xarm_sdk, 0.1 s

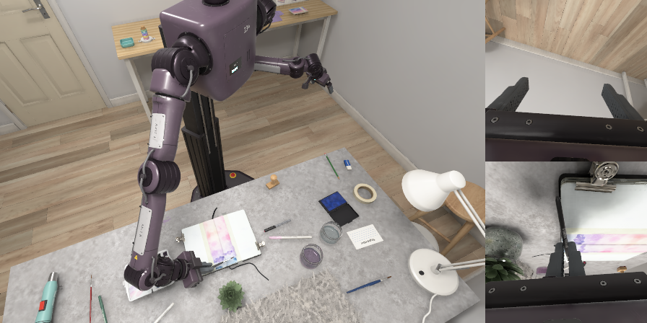R 308 -503 802, 38 53 -76, -84 54 -4, 6. L 305 517 979, 22 53 -82, -94 34 -4, 110. Base. Camera 560 -644 1776, -34 51 -79, 84 54 -1
right.set_servo_cartesian([308.1, -503.4, 802.5, -176.6, 40.5, -120.5])
right.set_gripper_position(49)
left.set_servo_cartesian([304.9, 516.8, 979.2, -177.3, 34.7, -108.4])
left.set_gripper_position(850)
base.move(0.0, 0.0, 0.0)

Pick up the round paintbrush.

right.set_servo_cartesian([311.3, -496.3, 808.7, -175.7, 40.7, -119.0])
right.set_gripper_position(0)
left.set_servo_cartesian([304.9, 516.8, 978.9, -177.2, 34.7, -108.4])
base.move(0.0, 0.1, 0.0)
